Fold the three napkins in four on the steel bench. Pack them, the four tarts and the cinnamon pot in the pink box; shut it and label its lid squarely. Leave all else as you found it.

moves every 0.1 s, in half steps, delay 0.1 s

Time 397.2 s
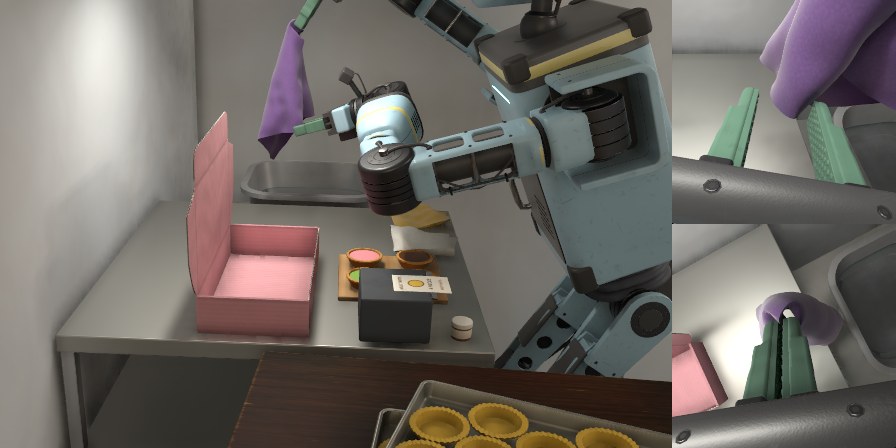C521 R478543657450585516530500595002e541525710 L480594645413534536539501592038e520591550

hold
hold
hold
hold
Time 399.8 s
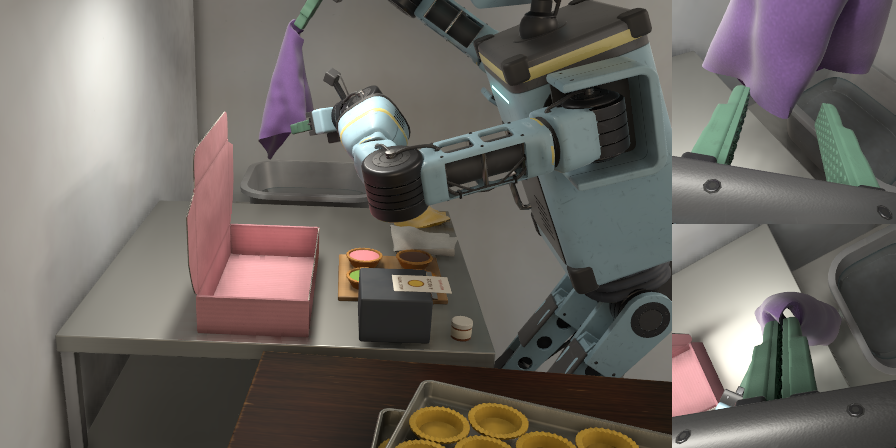C521 R478543657450585516530500595002e541526710 L482594648441534573578500562050e520587531

hold
hold
L500500502
L497502503
L493504505
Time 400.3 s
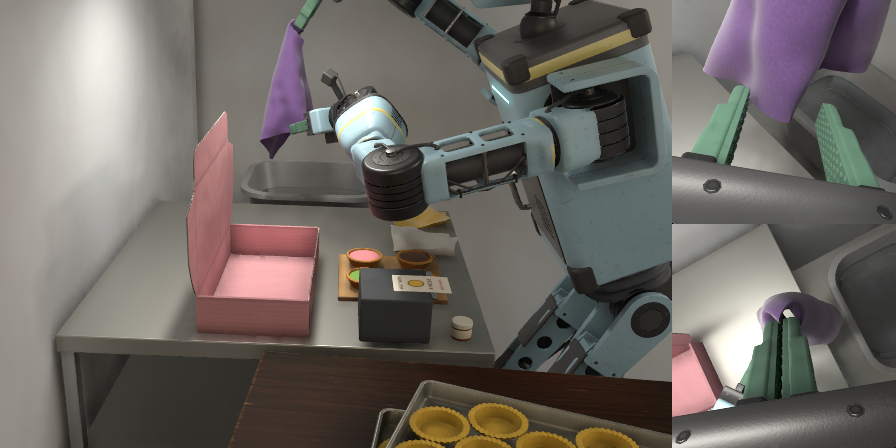C521 R478543657450585516530500595002e541526710 L482594648443534575579500561050e520587531

L490508506500500500497
L490508508
L492506507
hold
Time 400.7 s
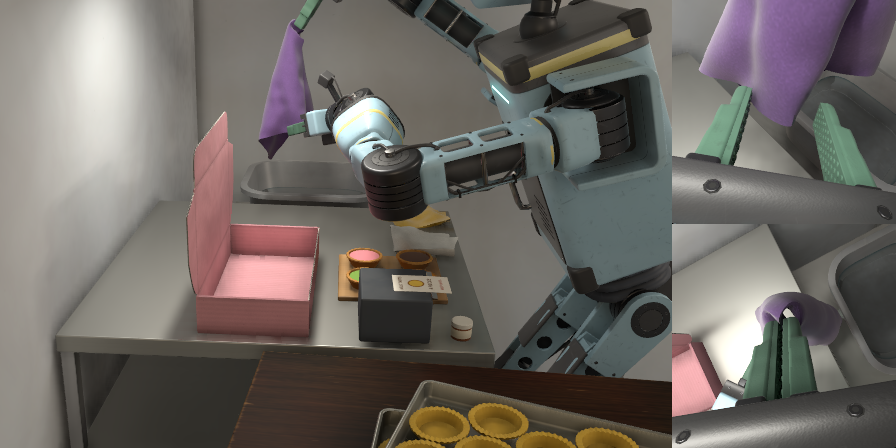C521 R478543657450585516530500595002e541526710 L480595650443534575579500561047e519587532

hold
L500500500500500500494
hold
L500500500500500500493
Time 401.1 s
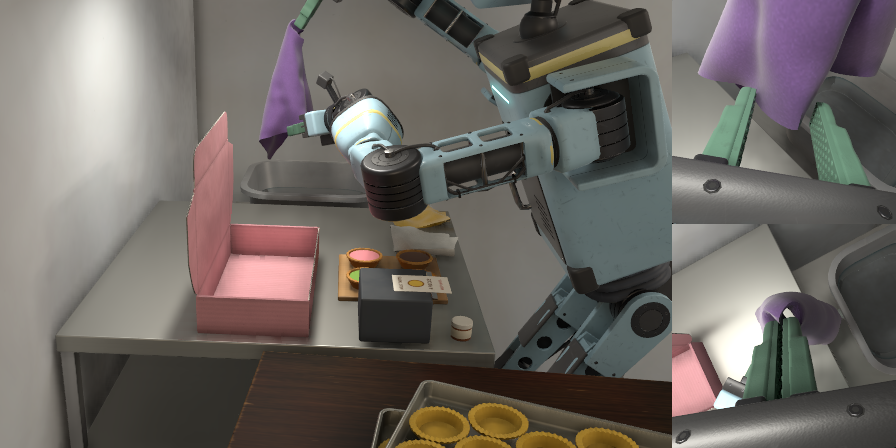C521 R478543657450585516530500595002e541526710 L479596650443534575579500561041e519587532

hold
L500498500500500500493
hold
L500500500
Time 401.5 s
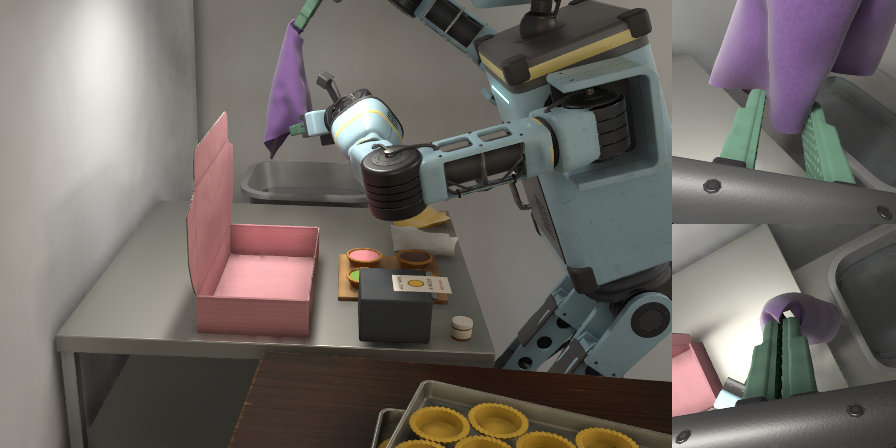C521 R478543657450585516530500595002e541526710 L479595650443534575579500561027e519587532

hold
L500500500500500500490
L500500500500500500490
L500500500500500500503
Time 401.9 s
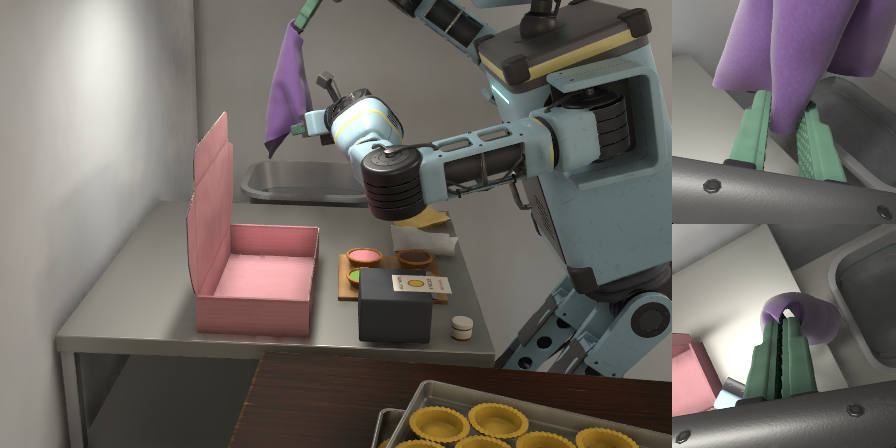C521 R478543657450585516530500595002e541526710 L479595650443534575579500561017e519587532

hold
L500500500500500500490
L500500500500500500490
hold
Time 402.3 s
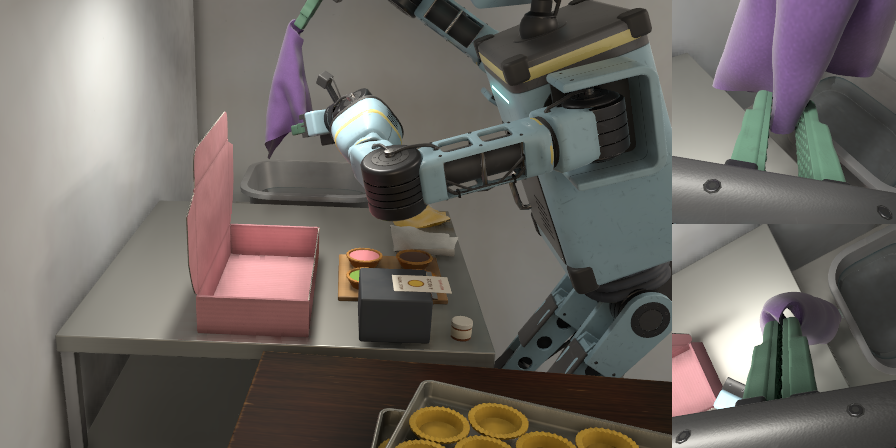C521 R478543657450585516530500595002e541526710 L479595650443534575579500561013e519587532

hold
L500500500500500500493
L500500500500500500493
L500500500500500500495
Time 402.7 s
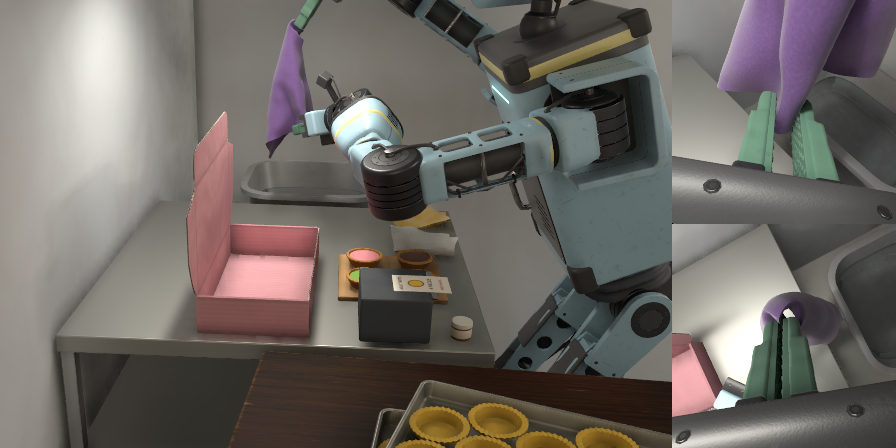C521 R478543657450585516530500595002e541526710 L479595650443534575579500561012e519587532

hold
L500500500500500500494
hold
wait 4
R500500502 L499500494497504497500
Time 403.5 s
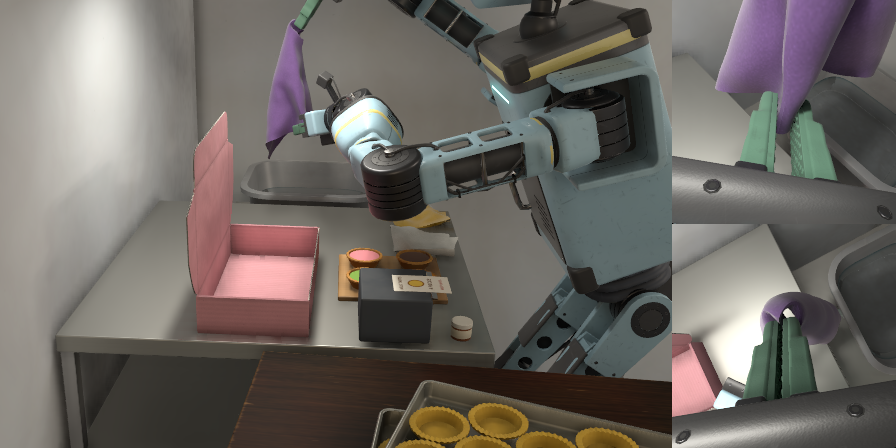C521 R478543657450585516530500595002e541526710 L479595650443534575579500561012e519587533

R501502504498500498500 L496498489493506494500
R500506508499498496500 L496496483489510494500e494452480
R499508512499498496500 L496496481488512491500e495442478
R501510515497496495500 L493494476486512491500
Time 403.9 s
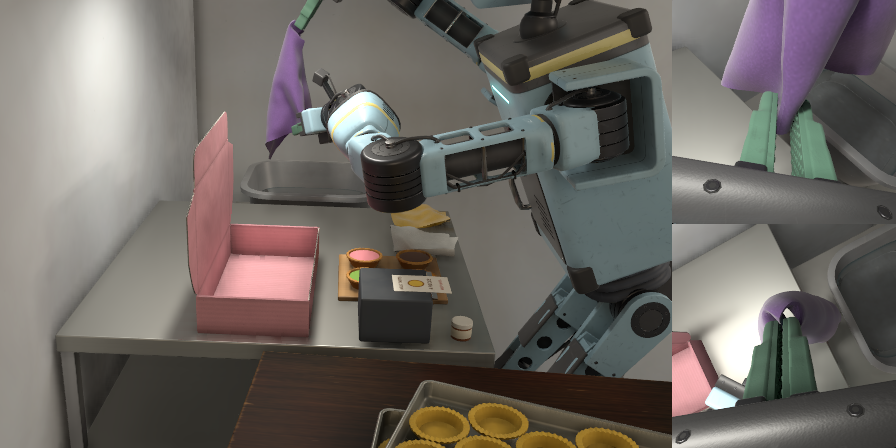C521 R478544658451586515529500596002e541526711 L479595647448541575583501556012e518579529

R501512513497496493500 L493496476484514490500
R501514513498496491500 L493494474482514488500
R499514514498496491500 L495494474482514488500
R499516516498496491500 L493494474482514490500
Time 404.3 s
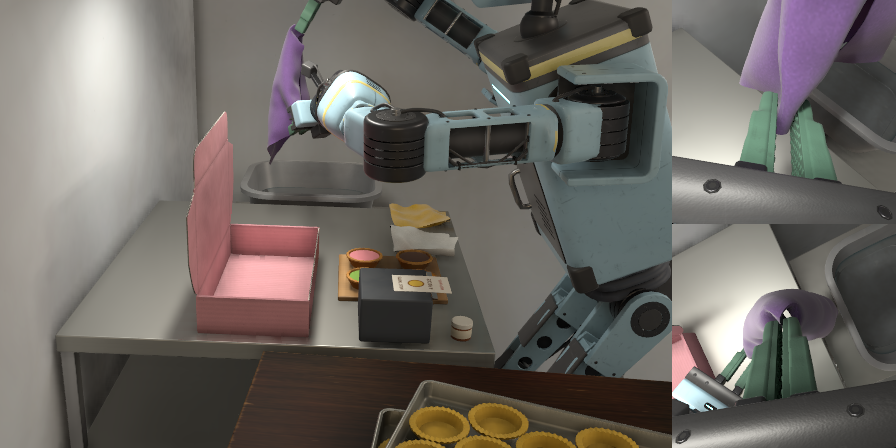C521 R478546661456589512526500596002e541529714 L477594642459553574588500548012e518566525

R499518516500494492500 L493494474481514492500
R497522516498494489500 L494494472479516491500
R494524517498494489500 L494494470477516491500
R494526517498492489500e502510511 L494494472477516491500
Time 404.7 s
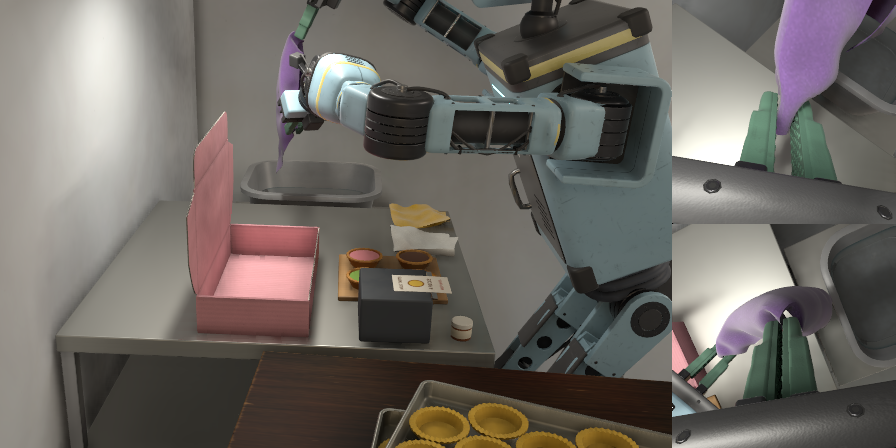C521 R478550664461591509523500597002e541531715 L476593637469564570592501539012e518561525

R494528517497492487500 L495494474477518491500
R493530515497492487500 L495494476477518491500
R493530513499492487500 L495492478477516491500
R494530511499494487500 L494490480475516492500
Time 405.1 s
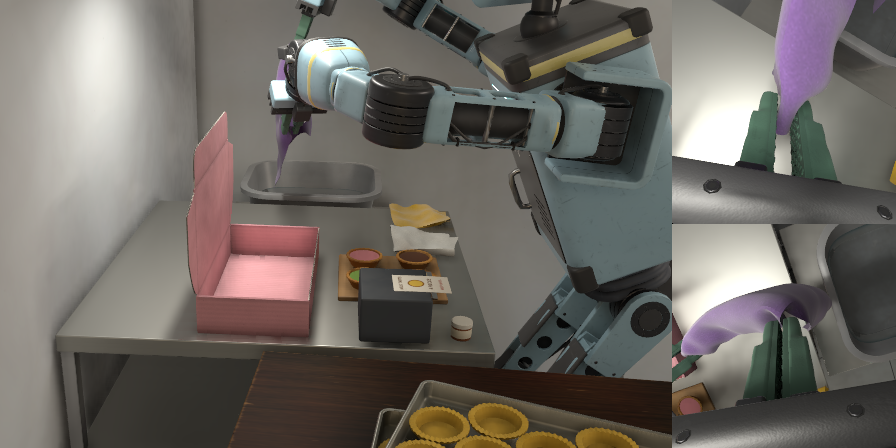C521 R476557668470595505516500599002e540535717 L474591630484578560597500526012e518557529

R495532511499494487500 L494488482472516496500e498466538
R495536511499494487500 L494488482472518498500e499464541
R496538509499494487500 L494486482470518497500
R494538507499492487500 L493486484470518497500
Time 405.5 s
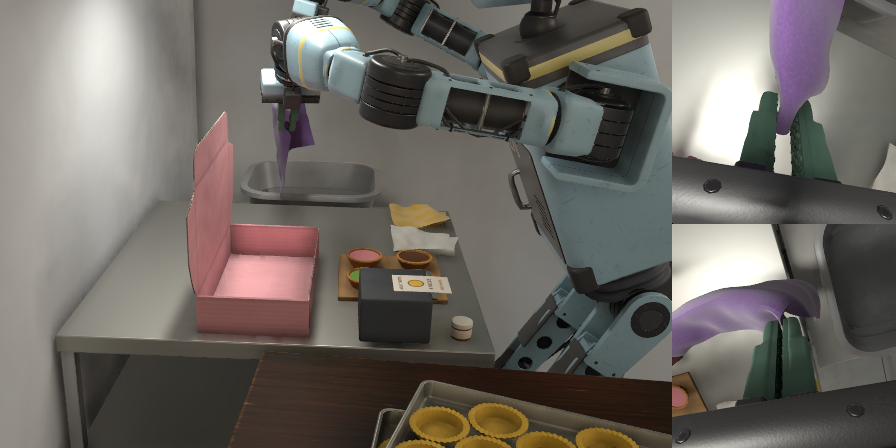C521 R475564670479598503512500599002e539539718 L473589626493589544599501513012e517550538

R494538507499492487500 L493486484470518497500
R494536507499494487500 L495486487474516498500
R497530505498496489500 L496486489478512497500
R497524503500496492500 L498490491482510498500
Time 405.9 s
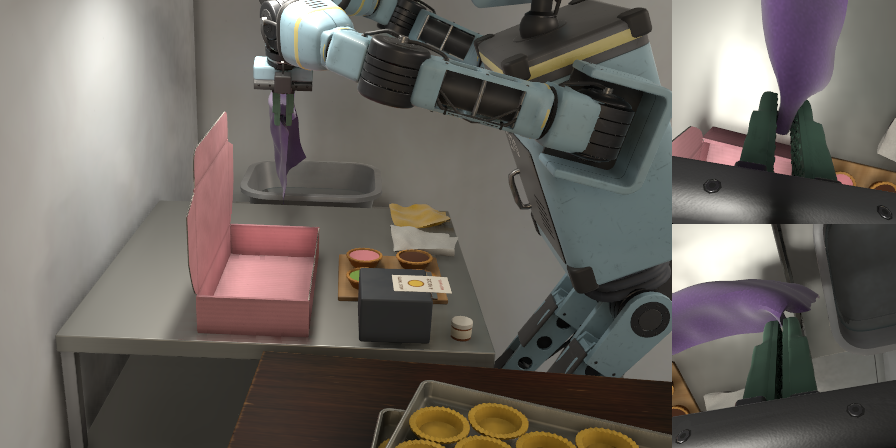C521 R474572672488599501507500600002e537543717 L472586623499597525600501500012e518545549

R498516502 L497492493486508499500
R500508500500498498500
R500502500
hold
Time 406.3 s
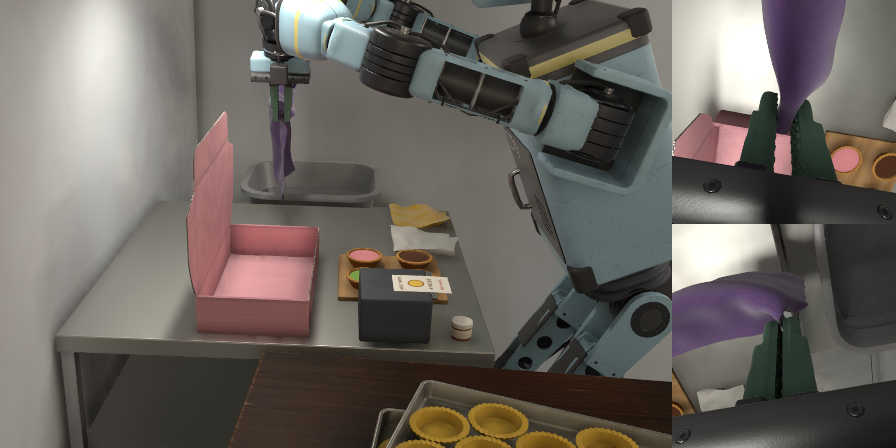C521 R474575672491600501505500600002e536544717 L471585622501598517600500495012e519544553

hold
hold
hold
hold
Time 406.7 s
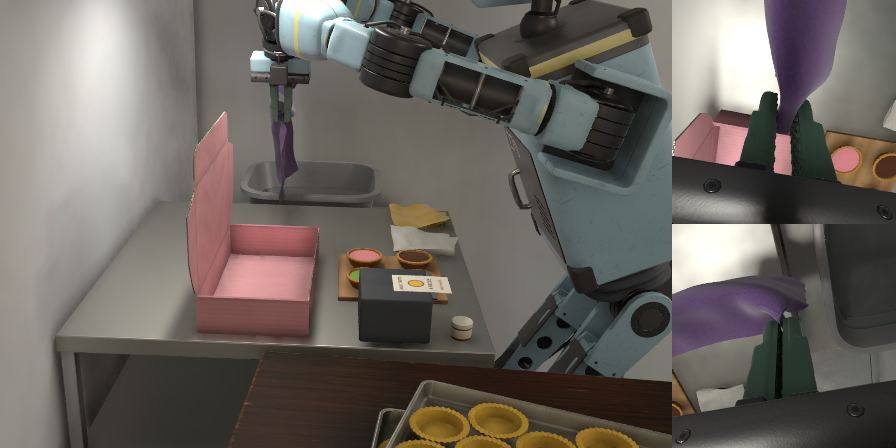C521 R474575672491600501505500600002e536544717 L471585622501598518600500495012e519544553

hold
hold
hold
hold
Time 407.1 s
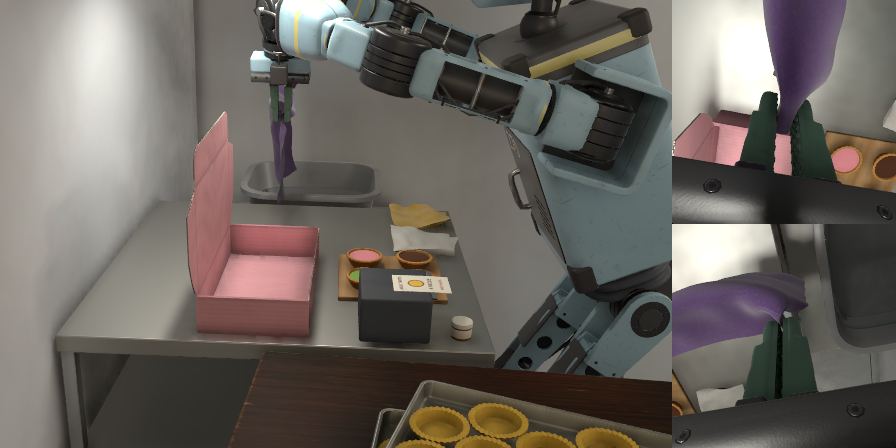C521 R474575672491600501505500600002e536544717 L471585622501598518600500495012e519544553

hold
hold
hold
hold
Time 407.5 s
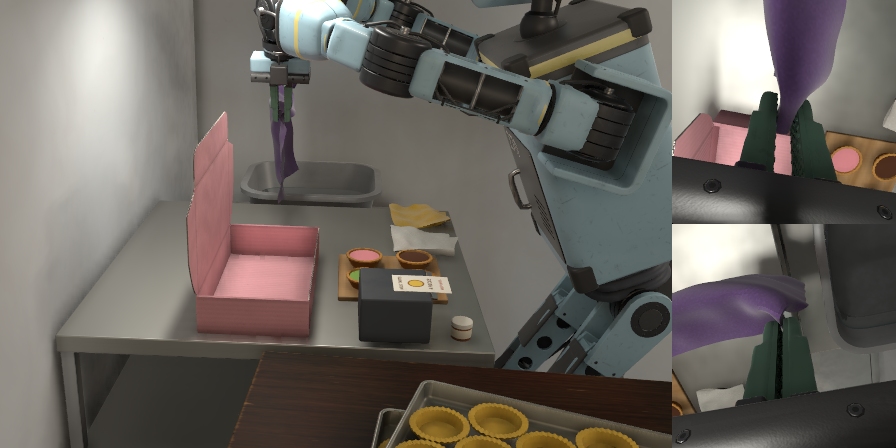C521 R474575672491600501505500600002e536544717 L471585622501598518600500495012e519544553

hold
hold
hold
R487502495499500504500 L487502493501500506500
R474502488500500510500e494492489 L472502486499500514500
